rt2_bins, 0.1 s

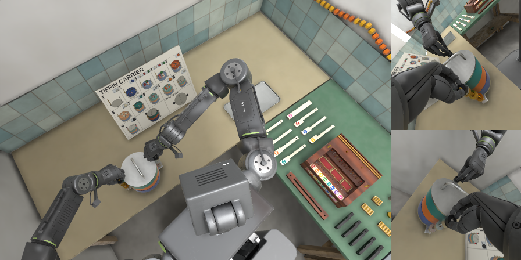R 391 -32 975, 1 0 -100, 44 90 1, 12, tips 10 27 104, 20 53 106, 5 50 104, -8 34 55, -18 33 50. L 424 136 975, 0 0 -100, 9 100 0, 9, tips 15 -28 104, 19 -52 105, 5 -47 103, -8 -34 49, -18 -34 45. Base. Camera 58 63 2026, 26 -26 -93, -71 -71 0

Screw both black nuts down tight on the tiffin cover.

0 128 128 128 128 128 110 204 129 128 128 128 128 128 128 128 129 128 128 128 128 128 128 128 127 127 128 129 109 255 128 130 129 128 128 128 128 127 128 128 128 128 128 128 128 128 128 128
